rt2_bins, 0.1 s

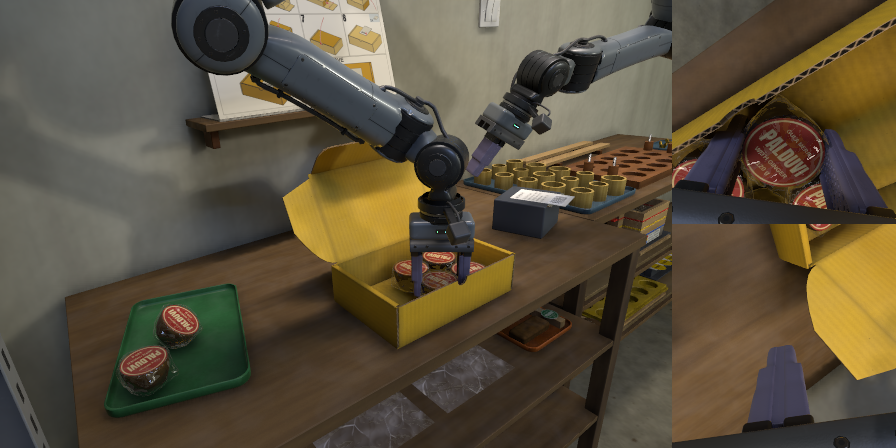R 241 -61 167, 38 39 -84, 18 86 48, 0. L 135 179 34, 0 0 -100, 74 68 0, 60. Base. Camera -244 669 390, 74 -56 -36, -62 -78 -7

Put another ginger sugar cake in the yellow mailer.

0 128 128 128 128 128 128 255 128 128 128 128 128 128 51 128 128 128
